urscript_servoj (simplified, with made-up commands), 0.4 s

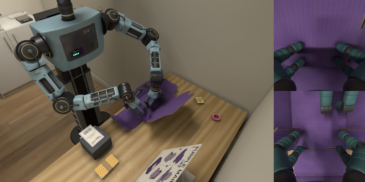R joints 28 1 -55 85 35 -81 58, 399 106 43, 2 37 -93, 100 -4 0, 76, tips 19 -46 131, 19 46 131, -19 46 131, -19 -45 131. L joints 46 50 -74 96 60 -74 -43, 432 232 6, 0 0 -100, 0 100 0, 60, tips 18 38 120, 19 -38 120, -19 -38 120, -19 38 120. Torso joints 767. Base. Camera 864 -390 865, -49 52 -70, 73 68 0
right: servoj([0.4914, 0.0252, -0.9569, 1.4774, 0.6195, -1.4155, 1.0110])
right: rq_move(83)
right: set_thumb([0.019, -0.046, 0.131])
right: set_index([0.019, 0.046, 0.131])
right: set_middle([-0.019, 0.046, 0.131])
right: set_ring([-0.019, -0.045, 0.131])
left: servoj([0.7985, 0.8665, -1.3002, 1.6806, 1.0440, -1.2969, -0.7536])
left: rq_move(118)
left: set_thumb([0.018, 0.038, 0.120])
left: set_index([0.019, -0.038, 0.120])
left: set_middle([-0.019, -0.038, 0.120])
left: set_ring([-0.019, 0.038, 0.120])
set_torso([0.767])
set_base([0.000, 0.000, 0.0000])

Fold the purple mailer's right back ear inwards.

right: servoj([0.4861, 0.0612, -0.9499, 1.5119, 0.6366, -1.4228, 1.0065])
right: rq_move(78)
right: set_index([0.019, 0.047, 0.131])
right: set_middle([-0.019, 0.045, 0.131])
left: servoj([0.7882, 0.8568, -1.3089, 1.6588, 1.0341, -1.2796, -0.7590])
left: rq_move(121)
left: set_thumb([0.019, 0.039, 0.121])
left: set_index([0.019, -0.037, 0.121])
left: set_middle([-0.019, -0.042, 0.121])
left: set_ring([-0.019, 0.036, 0.120])
set_torso([0.766])
set_base([0.000, 0.000, -0.0001])
